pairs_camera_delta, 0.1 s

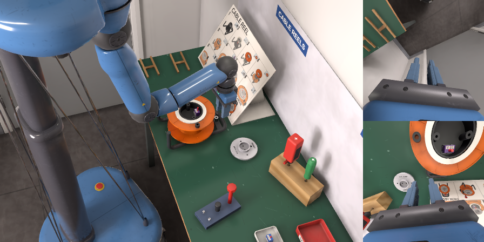R 154 -38 1791, 0 64 76, -44 -69 58, 29. L -330 -437 2048, 5 52 85, -94 -27 22, 24. Base. Camera 1496, 0 -64 -77

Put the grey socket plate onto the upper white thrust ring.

R: position x=+3 y=+4 z=+1 rotation rx=+0.0 ry=+0.3 rz=+0.4 | L: position x=-1 y=-1 z=+1 rotation rx=-0.1 ry=+0.0 rz=+0.0
